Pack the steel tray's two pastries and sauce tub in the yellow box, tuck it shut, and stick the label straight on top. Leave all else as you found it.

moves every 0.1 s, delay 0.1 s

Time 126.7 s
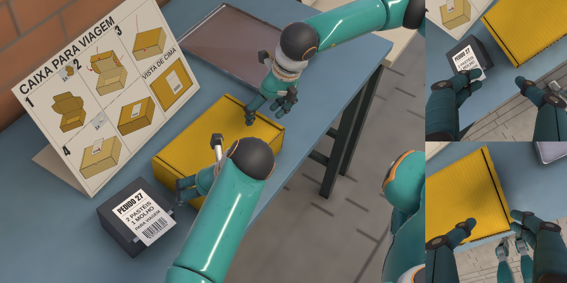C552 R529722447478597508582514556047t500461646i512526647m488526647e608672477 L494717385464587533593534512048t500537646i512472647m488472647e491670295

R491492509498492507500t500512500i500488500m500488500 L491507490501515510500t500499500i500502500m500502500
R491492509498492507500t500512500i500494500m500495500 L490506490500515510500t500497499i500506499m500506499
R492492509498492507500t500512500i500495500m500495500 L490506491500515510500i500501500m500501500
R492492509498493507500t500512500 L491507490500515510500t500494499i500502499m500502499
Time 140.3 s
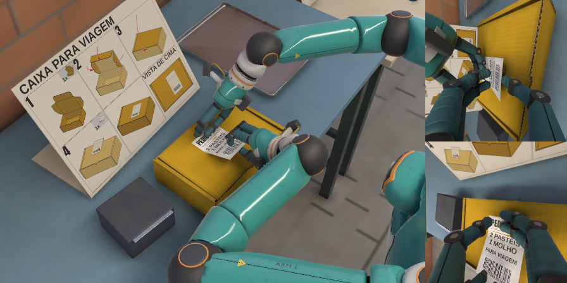C552 R494727438447582479542547577011t500485646i512514647m488513646e598684469 L517724424456566561552574458016t500517645i512483647m488483647e495680331

Rm500534505 L503499497t500501500
Rm500534505 L501501499t500502501
hold
hold
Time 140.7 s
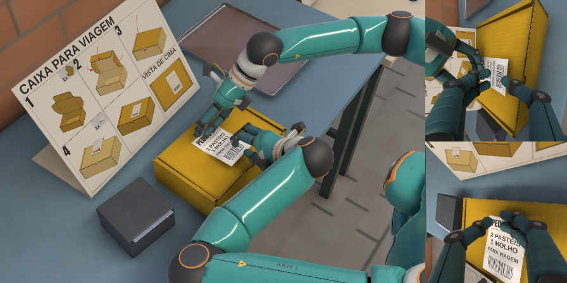C552 R494727438446582479542547577011t500485646i512514647m488514646e598684469 L519724422456566561553574458017t500518645i512483647m488483647e495680331

hold
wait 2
L498501502
hold
hold
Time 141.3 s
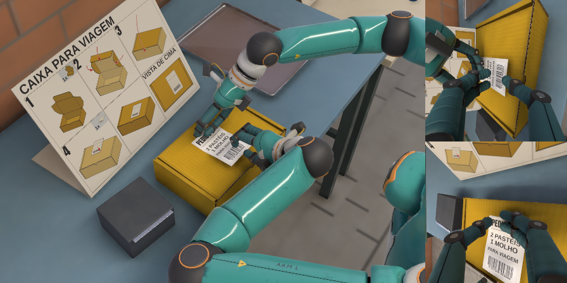C552 R494727438446582479542547577012t500485646i512514647m488514646e598684469 L519724423456566561553574458018t500518645i512483647m488483647e495680331

Rm500535505
hold
L499500500
R502509503 L502496495
R502504503 L503492489
R504500501 L495486482
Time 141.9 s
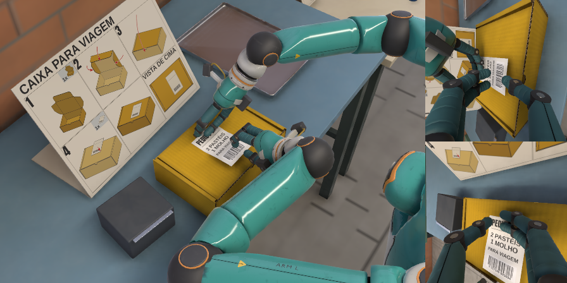C552 R494727438447582479542547577012t500485646i512514647m488515647e598684469 L519723421456566561553574458018t500518645i512483647m488483647e494679330

R508498499m500531504 L485483477
R515499492m500525502 L481482474
R520502487 L480482474
R517508487m500512500 L481481474
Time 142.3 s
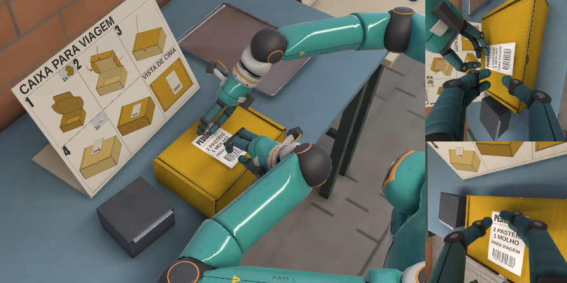C552 R499724435446582480542547578022t500485646i512514647m488534651e601683471 L512714409456566561553574458018t500518645i512483647m488483647e490672316

R511515492m500504501 L481482474
R507520494m500501501 L483485477
R505523495m500500501 L487489483
R503523495m500503501 L492494491
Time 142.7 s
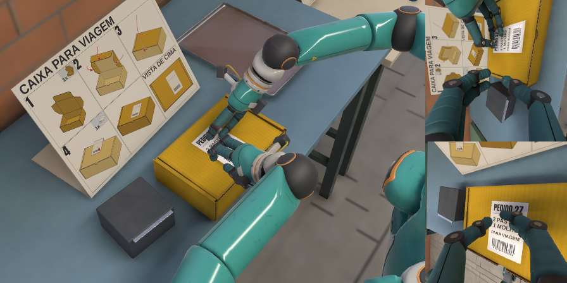C552 R502725434446582481542546578017t500485646i512514647m488525649e603684472 L506708400456566561553574458018t500518645i512483647m488483647e490664302

R501518498m500507503
R501514496m500509504
R501511495m500509505
R500504495
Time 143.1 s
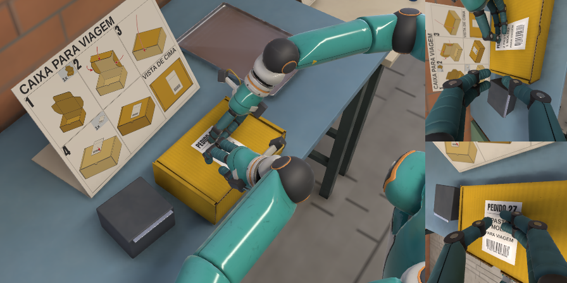C552 R502727434447582481543546578012t500485646i512514647m488514646e603685472 L505707399456566561553574458018t500518645i512483647m488483647e490663300

R501498495
R507496491
R514496488m500507502
R516499488m500503500
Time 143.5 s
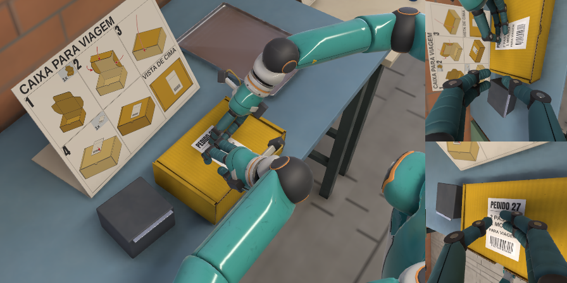C552 R504726431447582480543546578016t500485646i512514647m488522650e604684473 L504707399456566561553574458018t500518645i512483647m488483647e489663300

R513503489m500496498
R508509492m500492497
R504512496m500492497
R502513499m500494498
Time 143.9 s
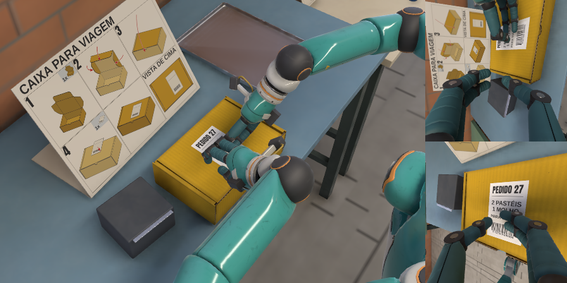C552 R509727427447582480543547577013t500485646i512514647m488517648e607686473 L504706399456566561553574458018t500518645i512483647m488483647e490663300

R501513499m500498499
Rm500502501
R500508498m500506503
Rm500509504
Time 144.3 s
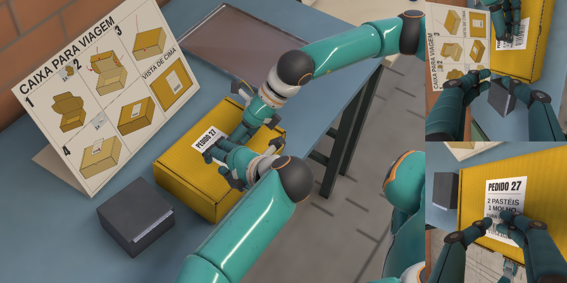C552 R509729427447582480543547578008t500485646i512514647m488506643e607687473 L504707399456566561553574458018t500518645i512483647m488483647e490663300

Rm500511505
Rm500513505
Rm500514506
Rm500516506
Rm500517507
Rm500519507 L500500499
Rm500520507
Rm500521507
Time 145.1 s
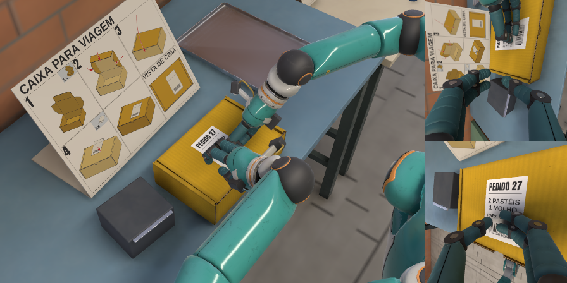C552 R509729427447582479542547577009t500485646i512514647m488508645e607687473 L505707398456566561553574458018t500518645i512483647m488483647e490663300

Rm500522507
Rm500523507
Rm500525507
R500504500t500492500i500508500m500534505 Lt500508500i500492500m500492500
R500495500t500484500i500516500m500546502 Lt500514500i500486500m500486500
R504484504t500485500i500515500m500548500 Lt500512500
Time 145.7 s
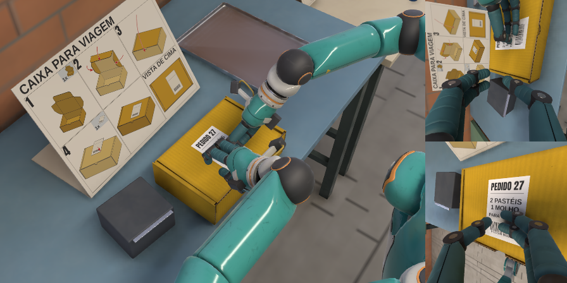C552 R509727426447582479543547577024t500478646i512520647m488520647e606686473 L504707398456566561553574458030t500525646i512477647m488477647e490663300

R510476509m500542498
R516472514m500527497
R522469518t500498500m500494500
R527471520m500477501
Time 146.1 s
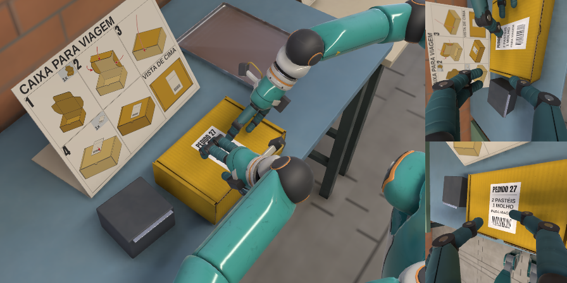C552 R516715432447582480543547577058t500469646i512530647m488558646e613679478 L504706399456566561553574458045t500531646i512469647m488470647e490663300

R528473521m500474501
R524476519m500482500
R519481514
R512488509
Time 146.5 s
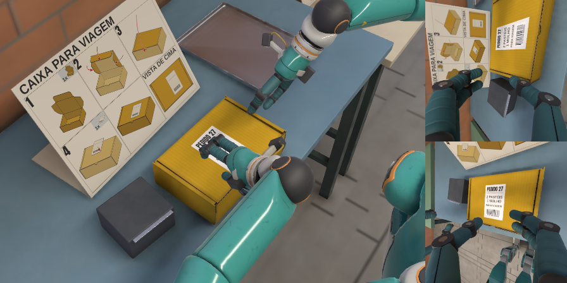C552 R527704440447582480543547577045t500468646i512530647m488532647e624673483 L504707399456566561553574458045t500531646i512469647m488469647e490663300

hold
hold
hold
R500500500
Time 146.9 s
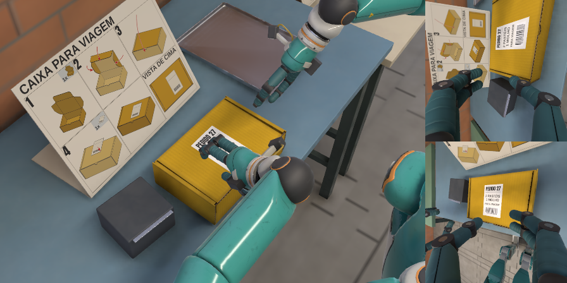C552 R528703440447582480543547577045t500468646i512530647m488531647e625672483 L504707399456566561553574458045t500531646i512469647m488469647e490663300

hold
L501501500
R500500501
hold
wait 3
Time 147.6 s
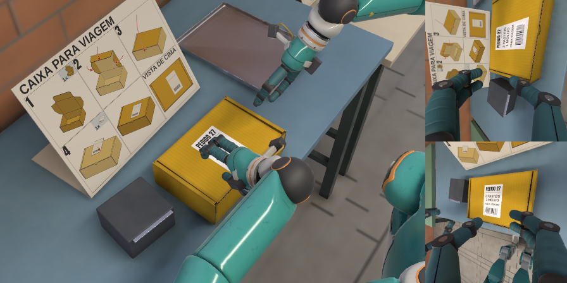C552 R528703441447582480543547577045t500468646i512530647m488531647e625671483 L505707398456566561553574458045t500531646i512469647m488469647e490663300

hold
hold
hold
hold
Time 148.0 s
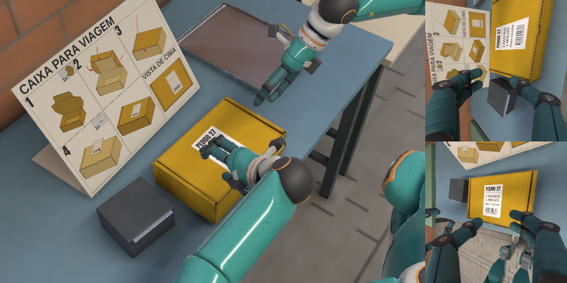C552 R528703441447582480543547577045t500468646i512530647m488531647e625671483 L505707398456566561553574458045t500531646i512469647m488469647e490663300

hold
hold
hold
hold
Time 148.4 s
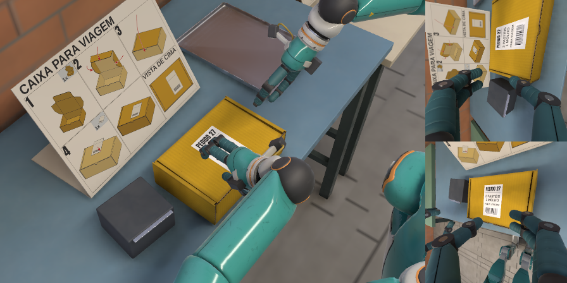C552 R528703441447582480543547577045t500468646i512530647m488531647e625672483 L505707398456566561553574458045t500531646i512469647m488469647e490663300

done
